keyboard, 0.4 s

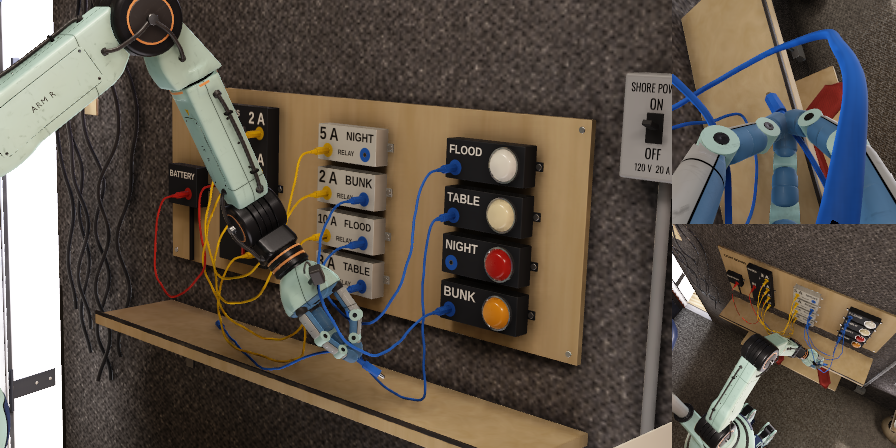R 35 478 1600, 60 75 -26, -76 64 10, 0, tips 0 -4 147, 6 3 148, -5 4 148. Base. Camera 583, 0 18 98, 100 -2 0

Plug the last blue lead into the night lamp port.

> d38 r42 s68 i11 q5 j3 z41 thumb 0 -15 21 index 15 8 34 middle -14 8 35
